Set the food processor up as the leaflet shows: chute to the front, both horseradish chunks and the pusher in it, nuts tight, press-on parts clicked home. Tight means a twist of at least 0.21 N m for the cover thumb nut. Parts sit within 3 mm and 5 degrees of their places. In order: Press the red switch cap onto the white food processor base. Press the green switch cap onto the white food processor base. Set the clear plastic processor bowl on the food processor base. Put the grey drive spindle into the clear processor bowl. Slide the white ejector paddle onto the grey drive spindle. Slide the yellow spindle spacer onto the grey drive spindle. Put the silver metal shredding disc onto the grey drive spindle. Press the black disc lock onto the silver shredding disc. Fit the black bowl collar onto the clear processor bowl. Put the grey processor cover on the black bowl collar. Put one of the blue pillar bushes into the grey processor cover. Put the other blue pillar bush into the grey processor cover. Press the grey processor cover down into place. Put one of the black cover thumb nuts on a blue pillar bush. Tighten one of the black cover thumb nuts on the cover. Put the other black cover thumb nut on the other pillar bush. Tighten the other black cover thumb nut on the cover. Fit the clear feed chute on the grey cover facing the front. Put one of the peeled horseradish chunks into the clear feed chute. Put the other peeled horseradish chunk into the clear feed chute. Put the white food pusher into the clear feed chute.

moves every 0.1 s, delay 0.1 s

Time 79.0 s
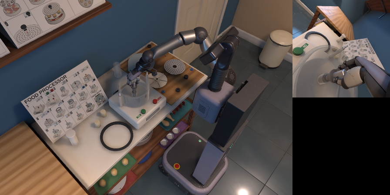C553 R482766478499600502410500457009t513527605i520549605m506548606r492536547e570704512

R500504499
R500503499
R500503499
R500503499
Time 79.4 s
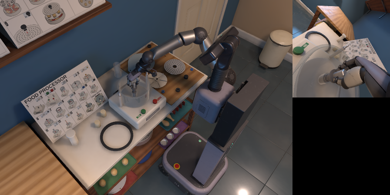C553 R482767477499600502410500457009t513527605i520549605m506548606r492536547e570704512

R500504499
R500504499t500515495m499494498
R501505500
R501506500
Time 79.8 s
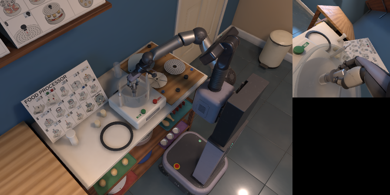C553 R482769477499600502410500456008t512527605i520549605m505548606r492536547e569705512

R501506500
R500506499
R500505499
hold
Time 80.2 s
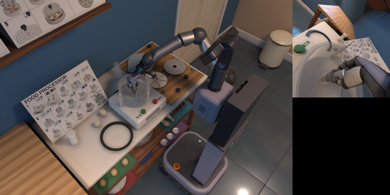C553 R482771477499600502410500457008t512527605i520549605m505547606r492536547e569705512

hold
hold
Re499503503
Re498509510
Re498515517
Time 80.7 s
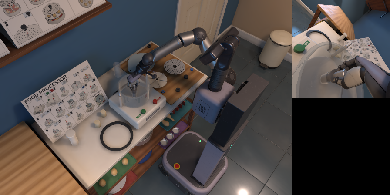C553 R482771477499600502410500456008t512527605i520549605m505547606r492536547e569706513

Re497520521
Rt502514495i499493498m500494497e496524522
Rt501507498i499497499m500497499e497521519
Rt500499500i499500500m500501500
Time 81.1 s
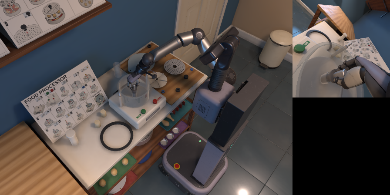C553 R482771477499600502410500456009t512527604i520550605m505547606r492536547e568712520

Rt500498500i500502500m500502500
Rt500497500i500503500m500503500
Rt500496500i500504500m500504500
R501500499t500491500i500509500m500512500r500499502
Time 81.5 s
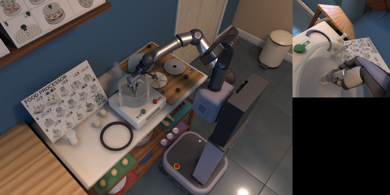C553 R482771477499600502410500457013t512525604i520552605m505549606r492536547e568714521

R500491499t501483500i500519500m500522499r500499504
R500478499t501485500i500524499m500526498r500498505
R499461500501503500500t501491500i500514499m500515499r500499505
R498447502500508500500i500502500m500502500r500500504
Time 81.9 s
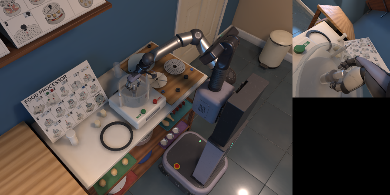C553 R481766478499600502410500457054t513509605i520575605m505575604r492534552e568712520

R494442510500514500500t500499500m500496501r500500503e507481486
R488444521500519500500i500496501e504484486
R487462535500522500500i500498500
R489486548500524500500m500499500
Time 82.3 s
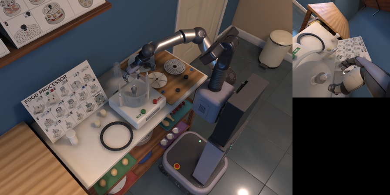C553 R479749483500600502404500474051t513508605i520571605m505571605r492534555e570707516

R498511554500524500500
R507529554500524500500
R518540550500524500500
R526545545500525501500e524491510
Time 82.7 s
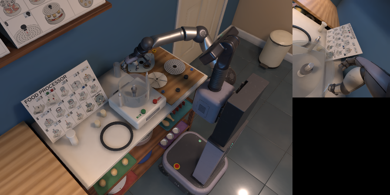C553 R478753498500600502400501497050t513508605i520570605m505571605r492534555e574705519

R533547539500525501500
R538547535500524500500
R543546531500524500500
R546546528499524500500e517481485
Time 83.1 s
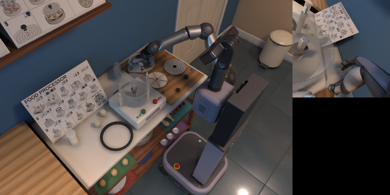C553 R488768511500600502403500523050t513508605i520570605m505571605r492534555e582701519

R548545525499525500500e512481480
R550544523499525500500e506482476
R551543520500524500500e501485476
R550542517500524500500e498491484
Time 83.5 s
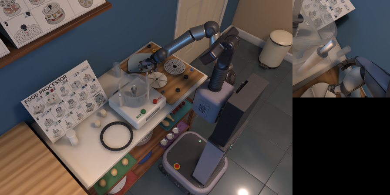C553 R503783519500600501412500548050t513508605i520570605m505571605r492534555e585695513

R543538512500521500500e497498494
R533532508499517500500e495504503
R521522505499511500500
hold
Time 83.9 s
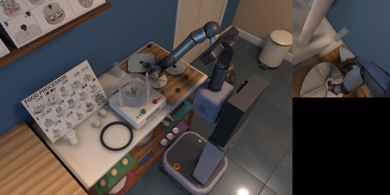C553 R516794524500600500424500566050t513508605i520570605m505571605r492534555e584695512

R504505500500503500500
hold
R500500499
hold
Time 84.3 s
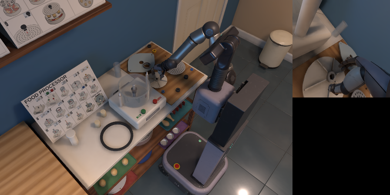C553 R518797524500600500427500568050t513508605i520570605m505571605r492534555e583695512

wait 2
Rt500498500i499504501m500495499
Rt500492501i497510501m499479489
Rt500486500i495515500m499470474
Rt500485498i494513498m500474463
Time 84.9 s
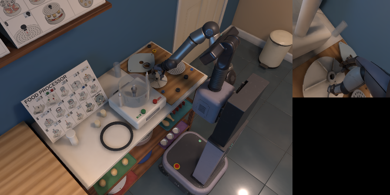C553 R518797524500600500427500568053t513500605i517581606m504550593r492534555e583695512

Ri496508498m501487470
Rm501496487
Rm501499495
Rm500500497
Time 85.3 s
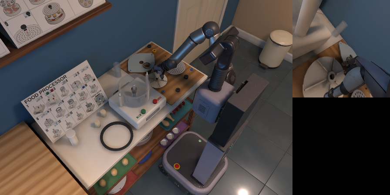C553 R518797524500600500427500568060t512490603i513589604m505537565r492534555e583695512

R500501499t500510501i499496501
R500508499t500517501i500489501
R499515499t500515501i500490501
R499519500t500512500i500487500
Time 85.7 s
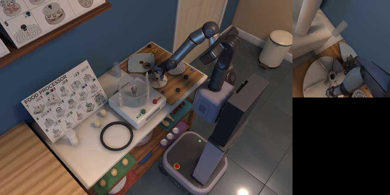C553 R518799524500600500427500568041t513504604i513579605m505537562r492534555e582697514

R499517500i500489500
R500511499t500506500i500496500
Rt500511499i500493500m500500498r500500498
R500502499t500501500i500498500m500499500r499500500
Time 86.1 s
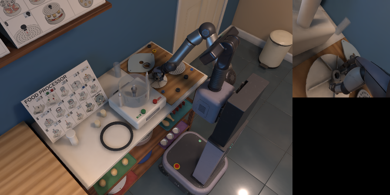C553 R517803524500600500427500568027t513513604i513570605m505537562r492534555e580700516

Rt500504500i500492500m500500499r500500499
Rt500495500i500501500m500500501r500500501
Rt500496500i500501500
hold
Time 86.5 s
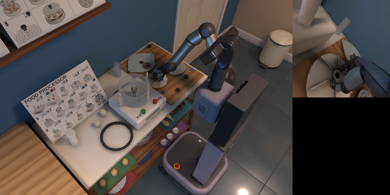C553 R517803524500600500427500568028t512512604i513567605m505537562r492534555e580700516

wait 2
R500500499t500506500i500495500
Rt500513500i500488500
Ri500488500
Rt500511500i500488500
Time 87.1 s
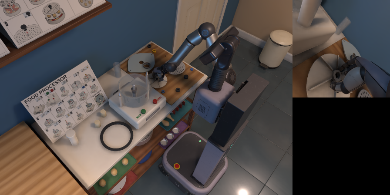C553 R517803524500600500427500568017t512518604i513560606m505537562r492534555e580700516

Rt501502499i501495499
Rt501510497i502488496m500500498r500500498
Rt502518494i503481493m500500497
Rt502520494r500500497
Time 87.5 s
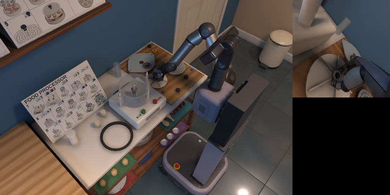C553 R517803524500600500427500568016t513519604i513558605m505537561r492534554e580700516

Rt502521494i503481494m500500497
R500497499r500500498
R500488499t501517496i502483495m500500497r500500498
R500475499t501516496r500500498
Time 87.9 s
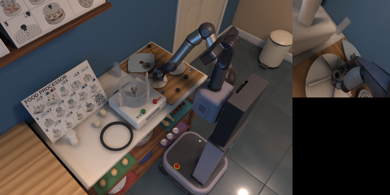C553 R517803524500600500427500568014t513520604i514558605m505537557r492534551e580699516

R500460499m500500497r500500498
R499447498t501517495r500501498
R497437497t501519494i503481494m500500498r500501498
R496430494m500501498e542481488
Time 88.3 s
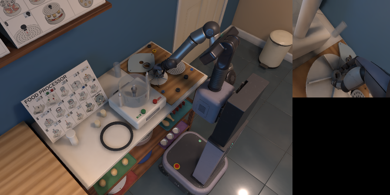C553 R517791524500600500427500569014t513520604i512558605m505537555r492534549e588691508

R494428491r500501499e542488499
R492427488r500501499e538494506
R489429483499499499500e528501514
R486431478e516506517
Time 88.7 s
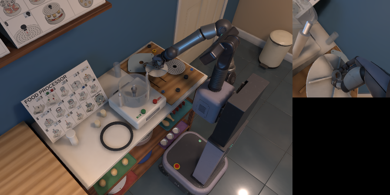C553 R515768522500600501427499569014t513521604i512558605m505538553r492536547e600689509

R480435472e502504509
R475441467e489500496
R468452458e475496483
R463463450e466496474
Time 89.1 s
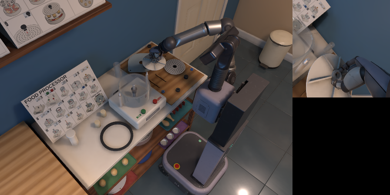C553 R508746512500600500427500568014t513521604i512558605m505538553r492536547e598689510

R459478445e458498468
R456491443e454502465
R456505443e452507464
R457517444e452511464
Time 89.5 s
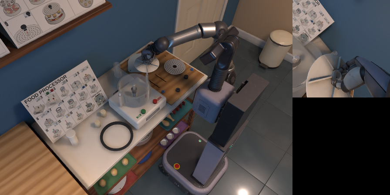C553 R497741496501600500427500568014t513521604i512558605m505538553r492536547e585689499

R461528448e455515467
R466536455e458519475
R476538467e467519487
R485534480e477515495
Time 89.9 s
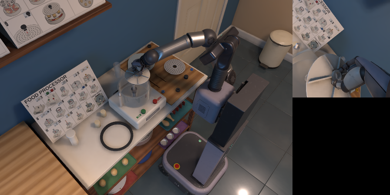C553 R485750480501600500427501568014t513521604i512558605m505538553r492536547e571694490

R493523490
hold
hold
hold
